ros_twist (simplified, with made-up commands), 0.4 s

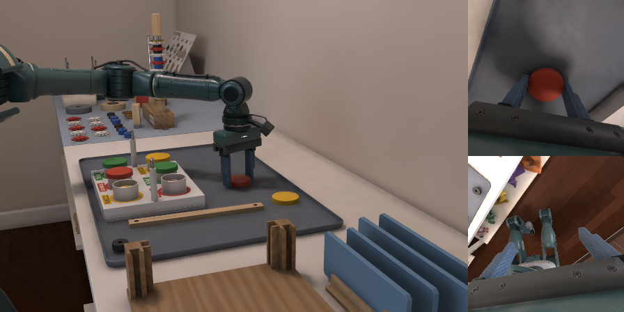R 269 -174 296, -1 0 -100, 0 -100 0, 110. L 525 470 21, 0 0 -100, -57 -82 0, 59. Base. Camera 860 -733 448, -26 92 -29, 96 27 -2

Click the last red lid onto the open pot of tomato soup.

right_twist: {linear: {x: 0.000, y: 0.000, z: 0.000}, angular: {x: 0.00, y: 0.00, z: 0.00}}
right_gripper: {position: 0.110}
left_twist: {linear: {x: -0.087, y: -0.125, z: 0.104}, angular: {x: 0.00, y: 0.00, z: 0.00}}
left_gripper: {position: 0.051}
cmd_vel: {linear: {x: 0.000, y: 0.000}, angular: {z: 0.000}}
